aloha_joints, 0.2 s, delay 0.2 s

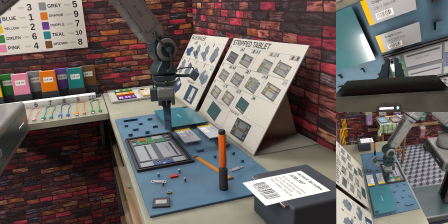R joints -24 49 -5 97 8 34 23, 566 186 49, 0 0 -100, -15 -99 0, 12. Torso joints 571. Base. Camera 406 -747 359, 17 95 -28, 98 -19 -8
[-0.419, 0.861, -0.095, 1.690, 0.132, 0.601, 0.402, 0.11, 0.571, 0.000, 0.000, 0.000]

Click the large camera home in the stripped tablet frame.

[-0.407, 0.874, -0.048, 1.709, 0.070, 0.561, 0.269, 0.09, 0.571, 0.000, 0.000, 0.000]
